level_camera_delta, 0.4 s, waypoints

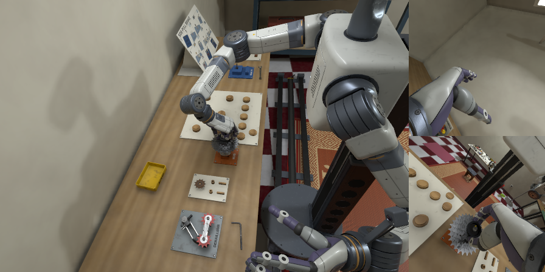R 12 763 684, 0 100 1, 100 0 -2, 38, tips 15 19 125, 24 73 126, 7 72 126, -10 41 59, -21 41 53. L 67 442 166, -86 -14 49, 42 35 84, 96, tips 15 12 123, 21 -106 124, 4 -106 125, -13 -107 122, -28 -104 102. Base. Camera 890, -7 74 67, 100 9 0

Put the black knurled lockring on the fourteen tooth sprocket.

R498501501500609500485t500506499i499496500m500495499r500500500l500500500 L499500500 B500500500
